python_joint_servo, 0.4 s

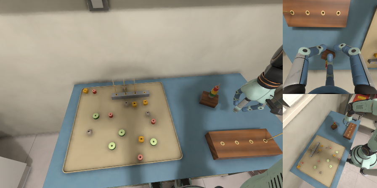R joints 40 3 116 7 55 -101, 290 -244 1010, -1 0 -100, 54 84 -1, 24, tips 0 -20 146, 17 10 146, -17 10 146. Torso joints 228. Base. Camera 50 201 1469, 61 -7 -79, -11 -99 0
arm.servo_j([0.698, 0.045, 2.017, 0.126, 0.954, -1.766])
arm.gripper.move(0.024)
arm.move_thumb(0.000, -0.020, 0.146)
arm.move_index(0.017, 0.010, 0.146)
arm.move_middle(-0.017, 0.010, 0.146)
torso.move(0.228)
base.move(0.000, 0.000, 0.000)

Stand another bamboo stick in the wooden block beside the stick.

arm.servo_j([0.431, 0.039, 1.997, 0.089, 0.958, -1.488])
arm.move_thumb(0.000, -0.019, 0.146)
